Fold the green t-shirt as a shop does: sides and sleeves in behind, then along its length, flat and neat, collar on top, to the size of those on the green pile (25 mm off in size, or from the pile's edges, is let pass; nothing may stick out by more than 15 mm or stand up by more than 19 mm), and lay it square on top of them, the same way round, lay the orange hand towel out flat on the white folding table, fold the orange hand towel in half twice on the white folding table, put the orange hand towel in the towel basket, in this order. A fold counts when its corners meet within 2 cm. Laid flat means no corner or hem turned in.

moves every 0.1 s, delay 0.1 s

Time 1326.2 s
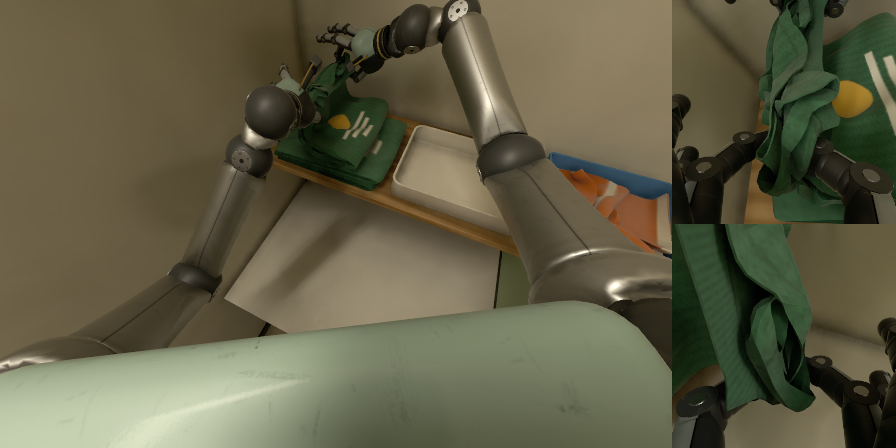C559 R504581427438553558450416523001t500489643i523578645m500507643r477578645e576574324 L482580384511544589577553464004t500512643i523423645m500491643r477422645e428616284 E494559

R510488493502499504500 L509488493503501500500
R508490494502500504500 L508489494503501500500
R504493496 L505493495502501500500
R500497497501500501500 L501497497
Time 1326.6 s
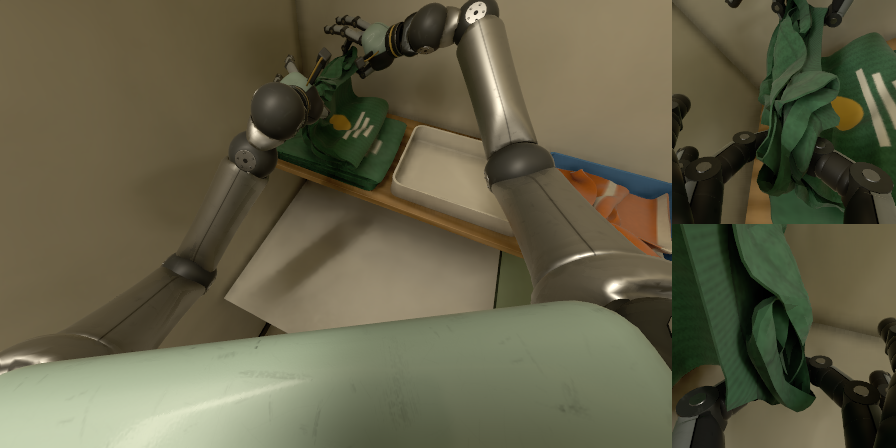C559 R508577425435547559456413521001t500489643i523578645m500507643r477578645e580577322 L486575381513541591576555465004t500512643i523423645m500491643r477422645e426612287 E494559

hold
R499499498
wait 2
L499499498
hold
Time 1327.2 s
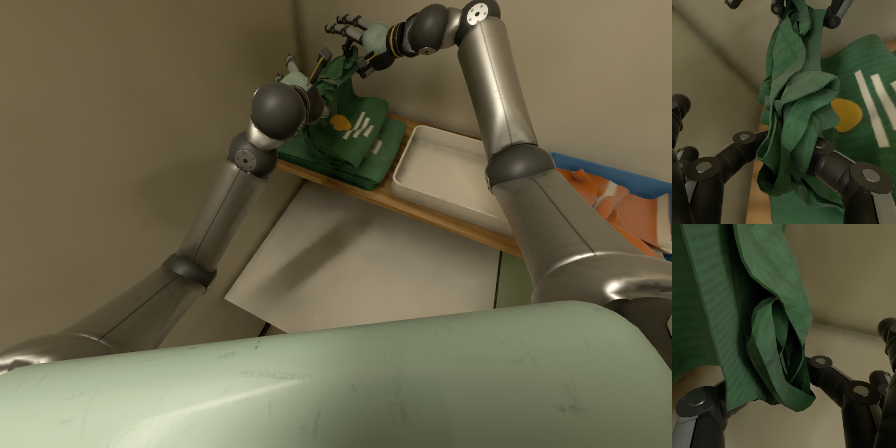C559 R508576425435547560456412520001t500489643i523578645m500507643r477578645e580577322 L486575381513540591576555465004t500512643i523423645m500491643r477422645e426612287 E494559

hold
L499499498
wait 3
R502495496500500501500 L502495497501500500500
R506491495501500502500 L506491495502501500500
R508490494502500503500 L507489494
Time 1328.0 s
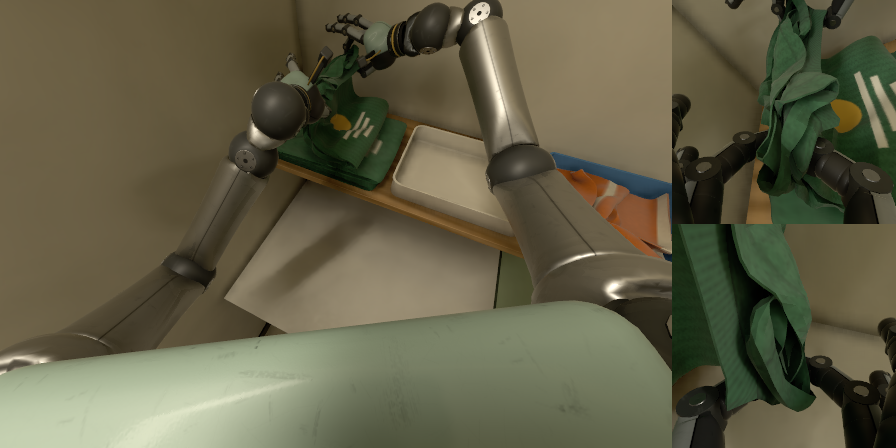C559 R509575424434545560457412520001t500489643i523578645m500507643r477578645e582577321 L487573381513539591576555465004t500512643i523423645m500491643r477422645e425611288 E494559

R508490494502500503500 L508489493501501500500
R508490494501500503500 L508489494502501501500
R508489494501500504500 L508489494502501501500
R507489494501500504500 L507489494502501500500
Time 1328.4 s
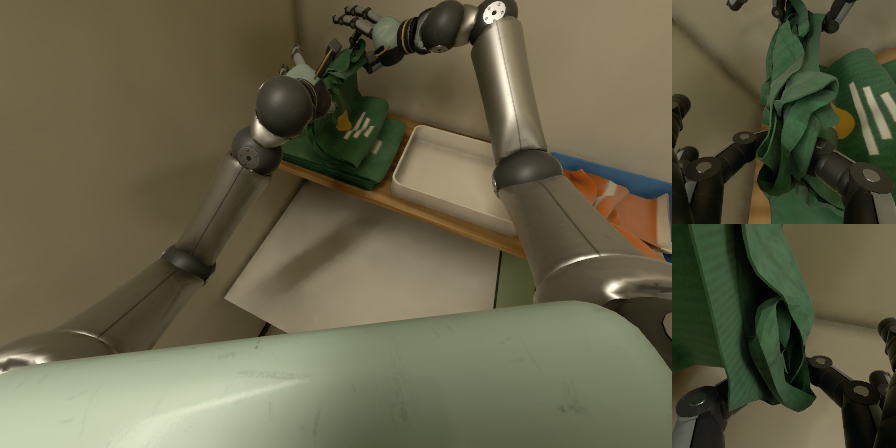C559 R513571422432541561462409518001t500489643i523578645m500507643r477578645e585579320 L490569379514537592574557465004t500512643i523423645m500491643r477422645e425609291 E494559

R508489494502500503500 L508489494502501500500
R508489493502500503500 L508488493502501500500
R509489493502500504500 L509488493502502500500
R509487493502499504500 L509487493502502500500
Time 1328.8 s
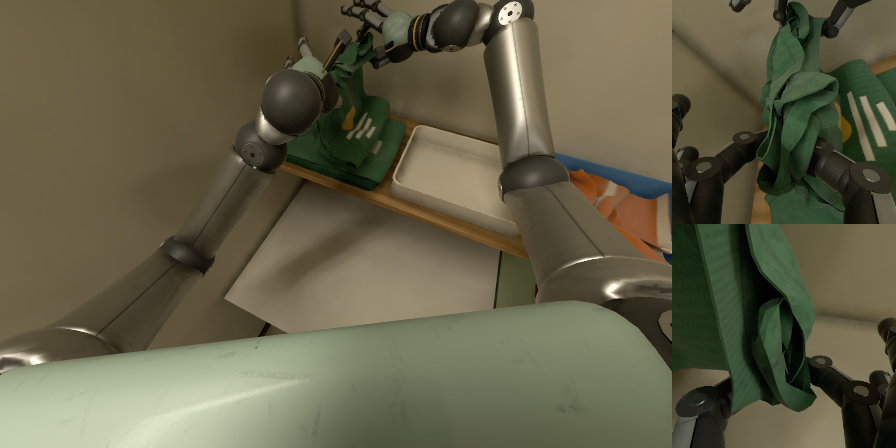C559 R517566420430536562467407516001t500489643i523578645m500507643r477578645e588581318 L495564376516535592573558465004t500512643i523423645m500491643r477422645e426606294 E494559

R510487493502499503500 L509487493503501500500
R510488493501500503500 L510487493503501500500
R509488493501500504500 L509486493502501500500
R510486493502500504500 L510485492502501500500
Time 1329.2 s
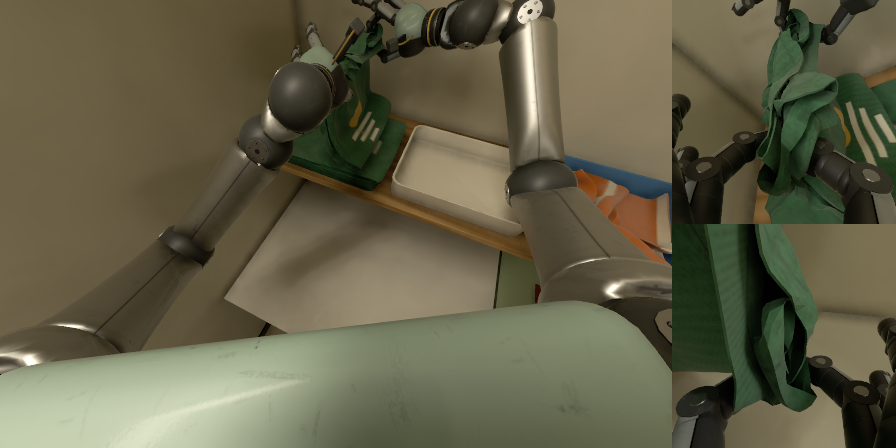C559 R521561418428531562472405514001t500489643i523578645m500508643r477578645e591582316 L499559374517532593573560466004t500512643i523423645m500491644r477422645e427602298 E494559

R510485493502500503500 L511485492502502500500
R510484492502500503500 L511484492502502501500
R510484492502500503500 L510483492502501501500
R510485493501500503500 L510484492502501500500
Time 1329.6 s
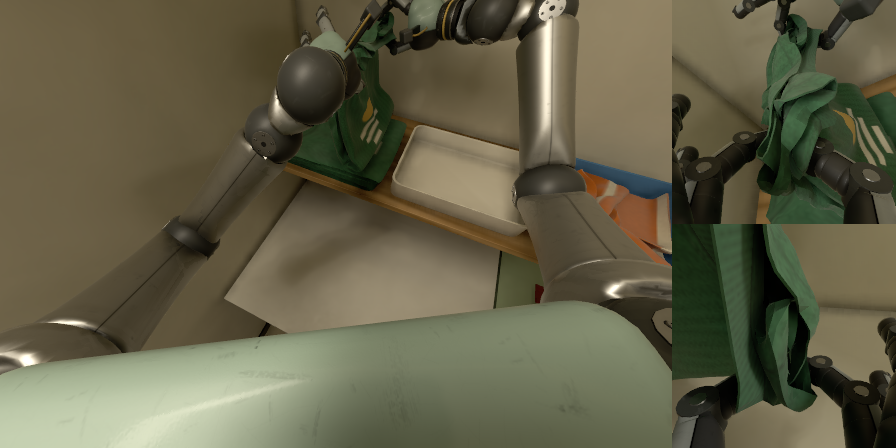C559 R526555416427526563476404511001t500489643i523578645m500508643r477578645e594582315 L504552372519529594571562466004t500512643i523423645m500490644r477422645e430598301 E494559

R510485493501500504500 L511485492502501500500
R510486492502500504500 L511487492502501500500
R511488491502500503500 L511487492502501500500
R512490491502500503500 L511490491502501500500
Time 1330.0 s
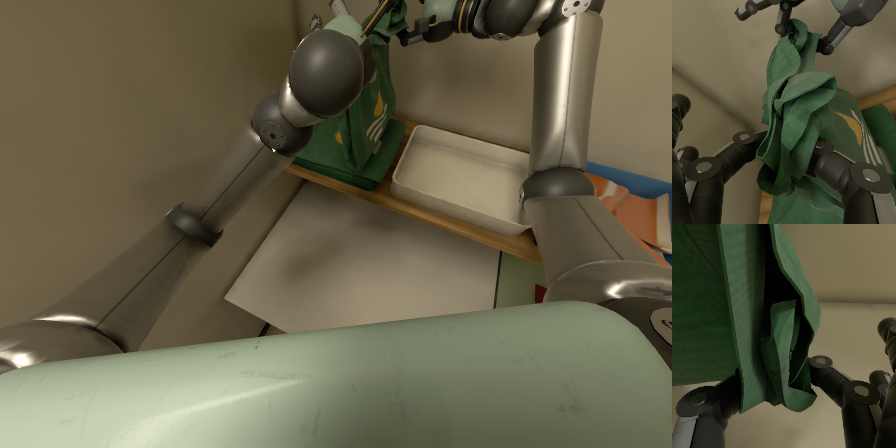C559 R531549413426521563481402509001t500489643i523578645m500508644r477578645e597582313 L510547369520527594571563467004t500512643i523423645m500490644r477422645e433593304 E494559

R512492491502500503500 L512492491502501500500
R512495491501500502500 L512494491502501500500
R512495491501500502500 L512494491
R513495491501500502500 L512495490501501500500
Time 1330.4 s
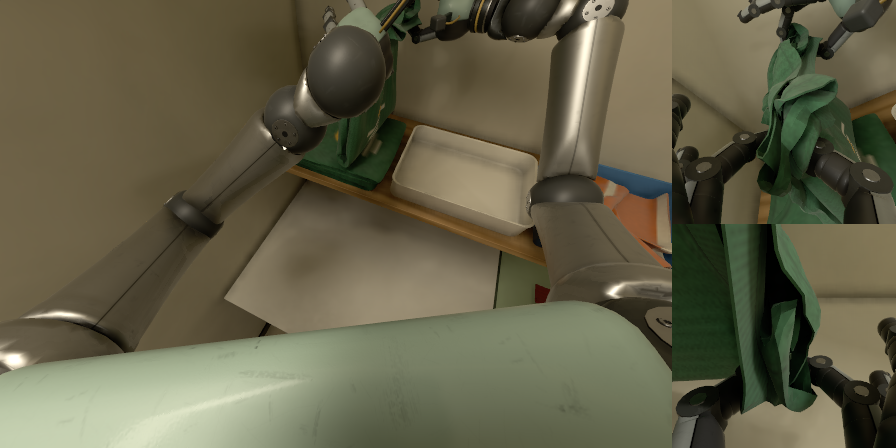C559 R537547410425517564485401507001t500489643i523578645m500508644r477578645e600584310 L515544366521525595570564468004t500512643i523423645m500490644r477422645e434588307 E494559

R513496491501500502500 L513496490501502501500e508497502
R512496491501499502500 L513497490e508496503
R512497491501500502500 L512497491501501500500e505493504
R512498491501500502500 L511498492502501500500e504493503
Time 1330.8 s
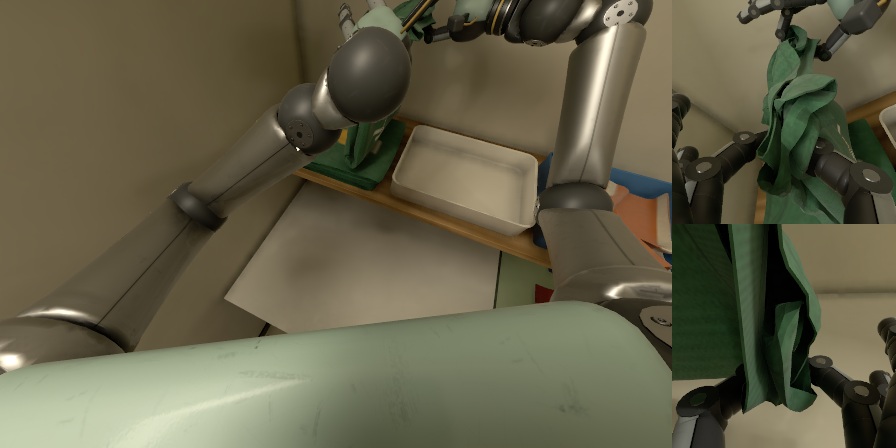C559 R542546407424514564487401506001t500489643i523578645m500508644r477578645e603585308 L521543363523524594569565467004t500512643i523423645m500490644r477422645e437586309 E494559

R511498492501500502500 L511499492
R510500492 L510500491
R510500492501500501500 L510500492
R510501492 L510501492501500500500
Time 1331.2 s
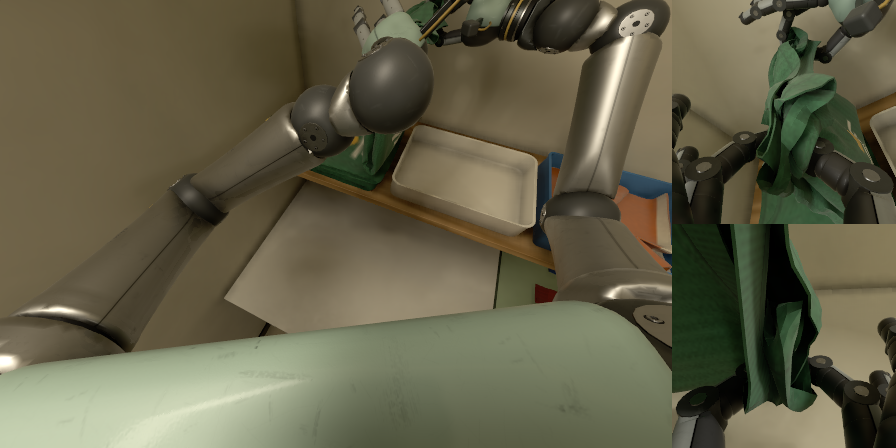C559 R548546404424512564489401505001t500489643i523578645m500508644r477578645e606587305 L526543360523522595569565468004t500512643i523423645m500490644r477422645e439583310 E494559

R509502493501500501500 L509501493
R505500495 L505501495
L501500497500501500500
L498499498
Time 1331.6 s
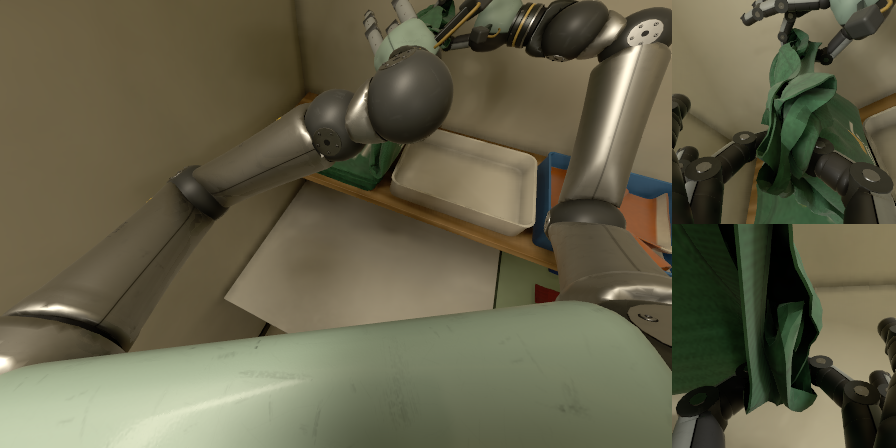C559 R551547403424510564491401504001t500489643i523578645m500508644r477578645e607588302 L529544358523522595568566468004t500512643i523423645m500490644r477422645e440580311 E494559

hold
hold
hold
hold
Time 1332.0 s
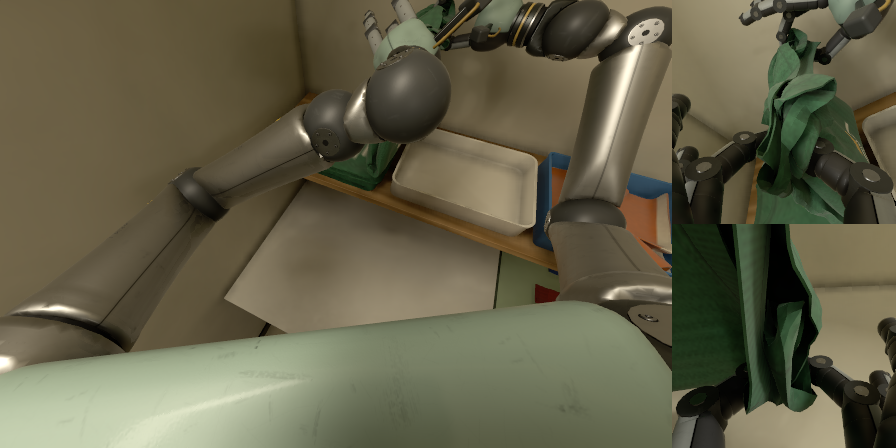C559 R551547403424510564490401505001t500489643i523578645m500508644r477578645e608588302 L529544358524522595568565468004t500512643i523423645m500490644r477422645e440580311 E494559

hold
hold
hold
hold
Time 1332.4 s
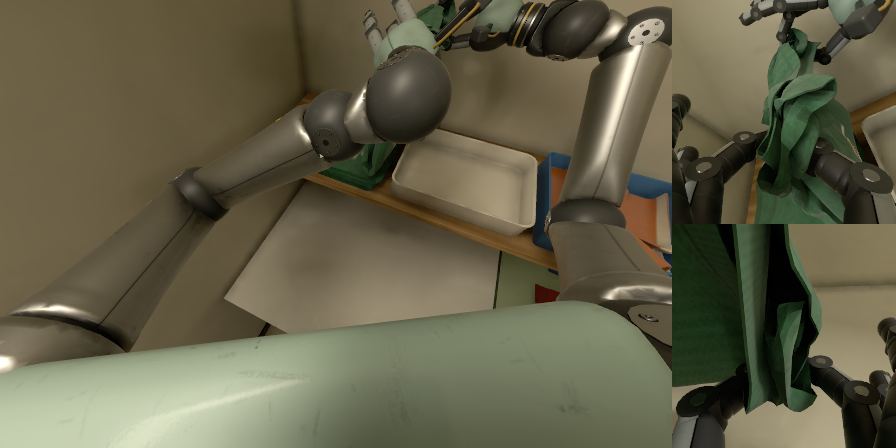C559 R551547403424510564490401505001t500489643i523578645m500508644r477578645e607588302 L529544358524522595568566468004t500512643i523423645m500490644r477422645e440580311 E494559

hold
hold
hold
hold
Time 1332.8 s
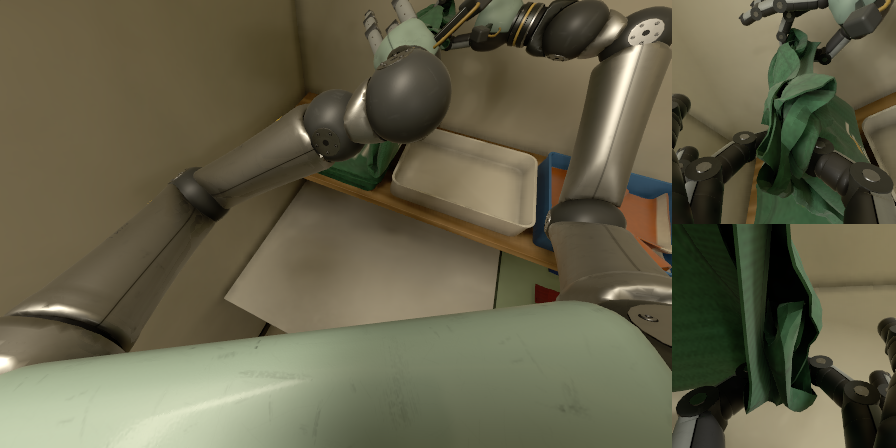C559 R551547403424510564490401505001t500489643i523578645m500508644r477578645e608588302 L529544358524522595568566468004t500512643i523423645m500490644r477422645e440580311 E494559

hold
hold
hold
R500504497 L500504497
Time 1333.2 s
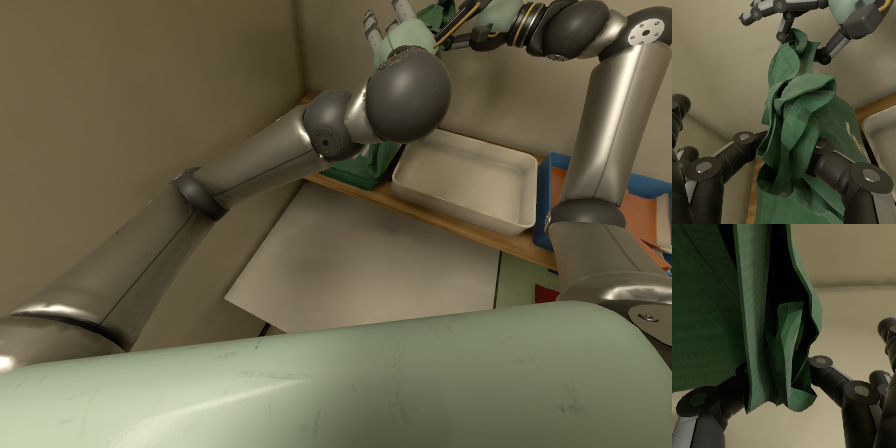C559 R551547403424510564490401505001t500489643i523578645m500508644r477578645e608588302 L529544358524522595568566468004t500512643i523423645m500490644r477422645e440580311 E494559

R501509495 L501508496
R499510496 L500510497
R496509498499500499500 L497509498500499499500
R492508501 L492508500
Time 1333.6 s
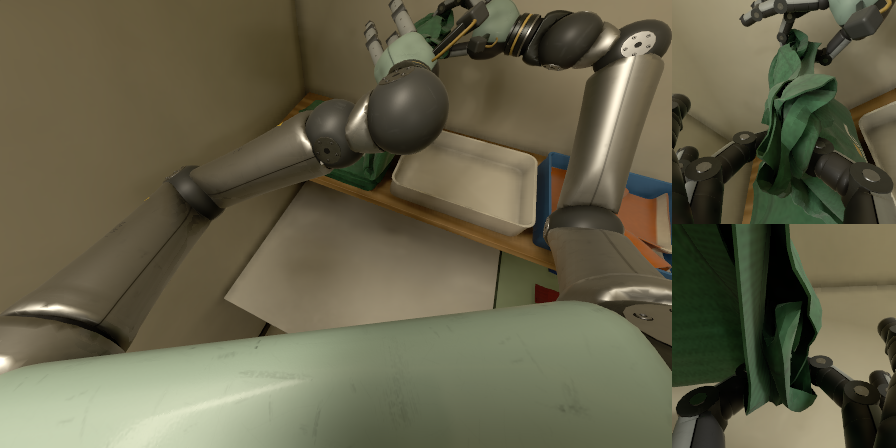C559 R551551402424510564490401505001t500489643i523578645m500508644r477578645e608590300 L530548358523522595568565468004t500512643i523422645m500490644r477422645e438579312 E494559

R490507502499500498500 L489507502499500500500
R489506503 L489507503499500500500
R489504503499500498500 L489506503499499499500
R489504503499500497500 L489504503499499499500
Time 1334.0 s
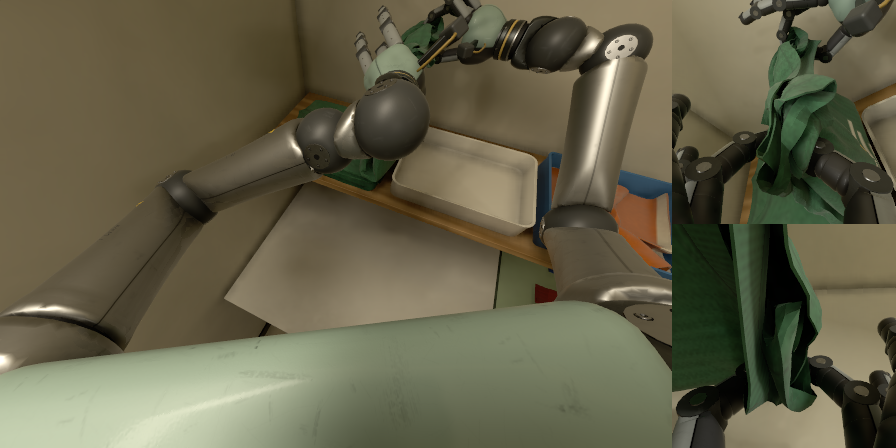C559 R548554404424513564488401506001t500489643i523578645m500508644r477578645e607591301 L526551359523523595569565468004t500512643i523422645m500490644r477422645e435581311 E494559

R489503503499500497500 L488505504498499500500
R488504503499500497500 L488505504498499500500
R488505504499500497500 L488505504
R488505504499500497500 L487506505499499499500
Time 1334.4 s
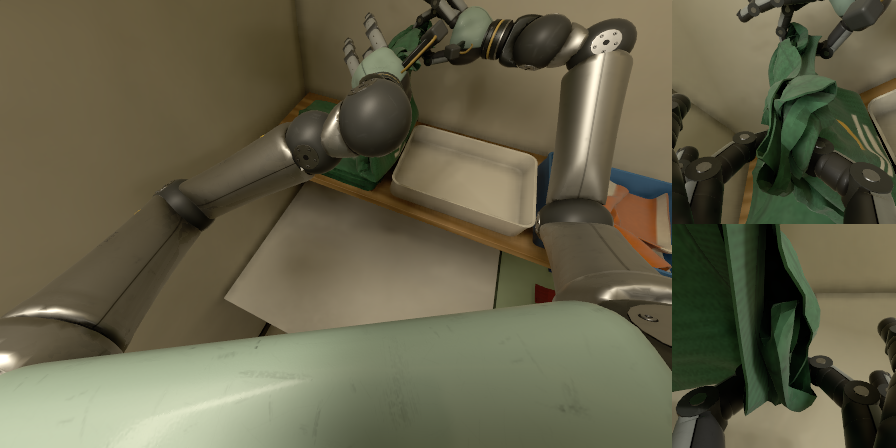C559 R543557406425518564483402508001t500489643i523578645m500508644r477578645e604589304 L521554362522525594570563467004t500512643i523422645m500490644r477422645e431586308 E494559

R488505504499500497500 L487507505498498499500
R487506504499500497500 L487508504
R488507504499500497500 L488508504498499500500
R488508504498500497500 L488508504498499499500
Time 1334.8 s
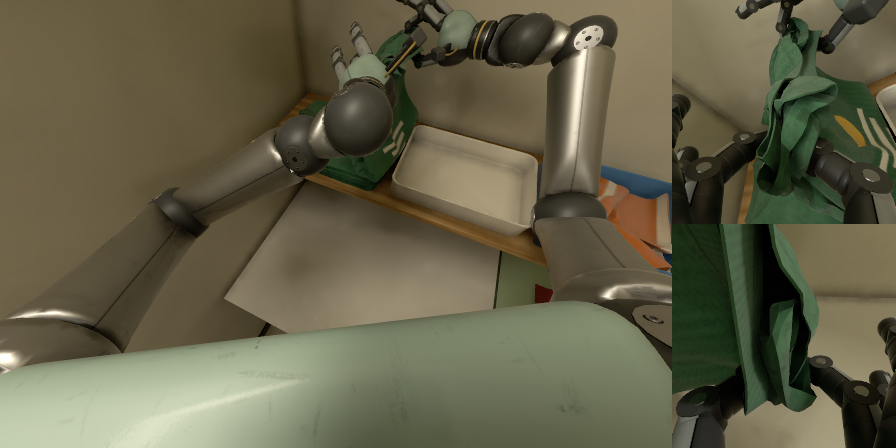C559 R539560408426522563479403510001t500489643i523578645m500508644r477578645e603589306 L517558364520527594571562467004t500512643i523422645m500490644r477422645e428588307 E494559

R489509504498500496500 L489510504498498499500
R489510504498500496500 L489511504498498499500
R489510503499500496500 L490511504498499500500
R489511503499500496500 L489512504498499500500
